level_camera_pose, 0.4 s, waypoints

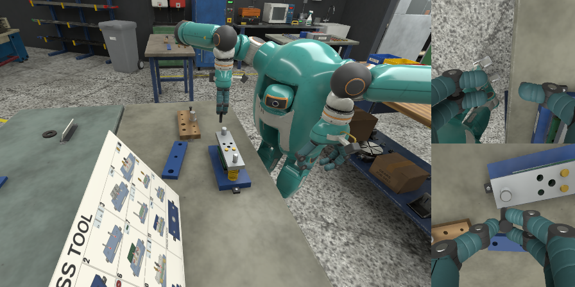R 33 353 727, 0 100 0, 3 0 -100, 5, tips 0 -12 145, 12 11 147, -12 10 146. L 277 377 441, 0 100 1, -98 0 -18, 30, tips 0 24 130, 12 -23 131, -12 -23 131. Base. Camera 553, 2 57 82, 100 -3 0
R508588432500600500503500400005t500500500i500500500m500500500 L569594360500600501402500482030t500500500i500500500m500500500 B500500500

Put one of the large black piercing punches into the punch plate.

R516596421500600500517500401000t500508497i500494497m500495498 Lm500499500
